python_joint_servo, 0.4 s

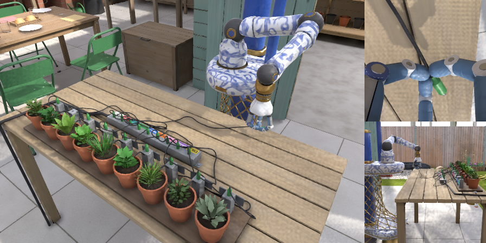R joints -97 74 -73 115 -97 -69 27, 357 296 43, 0 2 -100, -76 65 1, 2, tips 0 -3 132, 12 7 132, -10 6 132. Torso joints 565. Base. Camera 1261 596 736, -64 -50 -58, -60 80 -1
arm.servo_j([-1.696, 1.295, -1.281, 2.002, -1.697, -1.204, 0.466])
arm.gripper.move(0.002)
arm.move_thumb(0.000, -0.003, 0.132)
arm.move_index(0.012, 0.007, 0.132)
arm.move_middle(-0.010, 0.006, 0.132)
torso.move(0.565)
base.move(0.000, 0.000, 0.000)

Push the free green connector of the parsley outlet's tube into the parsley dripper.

arm.servo_j([-1.689, 1.269, -1.367, 2.147, -1.684, -1.110, 0.162])
arm.gripper.move(0.000)
arm.move_thumb(0.000, -0.001, 0.130)
arm.move_index(0.009, 0.005, 0.130)
arm.move_middle(-0.007, 0.004, 0.130)
